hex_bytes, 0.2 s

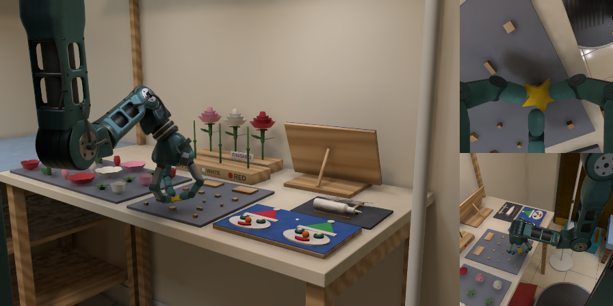R -137 354 1109, 0 100 0, -99 0 11, 27, tips 0 -21 135, 20 12 137, -18 10 135. Base. Camera 387, 0 21 98, 100 2 0

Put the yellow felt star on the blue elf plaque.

83D69B67D8037FA81BEBC800800800800800800800800800800800800
